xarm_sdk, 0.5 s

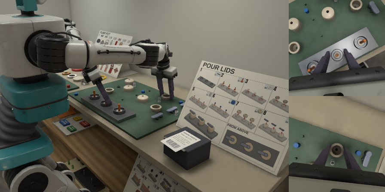R 658 -110 37, 24 4 -97, 17 -99 0, 52. L 366 10 61, 35 -13 -93, -35 -94 0, 54. Base. Camera -210 -927 528, 61 70 -39, 75 -66 -1
right.set_servo_cartesian([658.3, -110.0, 37.4, -179.8, -14.1, 9.7])
right.set_gripper_position(343)
left.set_servo_cartesian([365.7, 9.6, 60.8, 180.0, -22.1, -20.6])
left.set_gripper_position(357)
base.move(0.0, 0.0, 0.0)

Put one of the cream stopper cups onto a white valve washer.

right.set_servo_cartesian([656.1, -109.5, 49.3, -179.8, -14.1, 9.7])
right.set_gripper_position(306)
left.set_servo_cartesian([365.7, 9.6, 73.8, 180.0, -22.1, -20.6])
left.set_gripper_position(451)
base.move(0.1, 0.0, 0.0)
